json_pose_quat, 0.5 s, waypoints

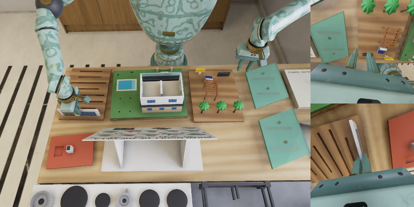R 534 -365 57, 0 0 -100, 99 11 0, 5. L 300 338 172, 0 0 -100, -8 -100 0, 26. Base. Camera 915 48 878, -49 -8 -87, -13 99 -2
{"right": {"position": [0.534, -0.365, 0.057], "rotation": [0.002, 0.667, 0.745, 0.000], "gripper": 0.005}, "left": {"position": [0.300, 0.338, 0.172], "rotation": [0.000, -0.999, 0.039, -0.002], "gripper": 0.026}, "base": [0.000, 0.000, 0.000]}

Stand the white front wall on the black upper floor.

{"right": {"position": [0.534, -0.365, 0.077], "rotation": [-0.001, 0.667, 0.745, 0.000], "gripper": 0.000}, "left": {"position": [0.299, 0.339, 0.173]}, "base": [0.000, 0.000, -0.001]}
